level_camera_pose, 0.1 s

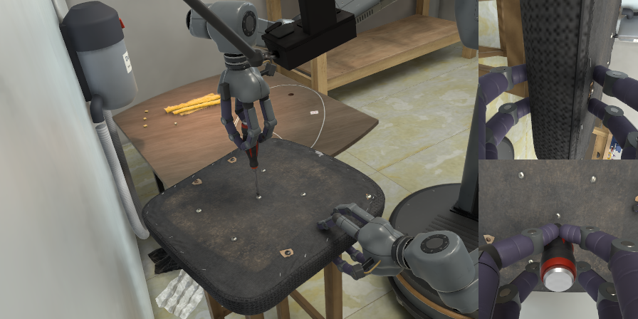R -43 503 857, 0 100 0, 67 0 -75, 0, tips 24 -8 171, 22 10 173, -22 6 174, -22 -7 175. L 124 706 724, -55 43 72, -26 -90 34, 64, tips 22 46 175, 22 -37 175, -22 -37 175, -22 46 175. Camera 873, -7 54 84, 99 14 0
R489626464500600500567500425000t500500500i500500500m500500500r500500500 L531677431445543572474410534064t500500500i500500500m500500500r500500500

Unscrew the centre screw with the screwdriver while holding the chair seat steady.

R489627464500600500553500415000t499521488i500463475m500459471r500542470 L531677431446544571473410535049t500468492i500544483m500543483r500450483
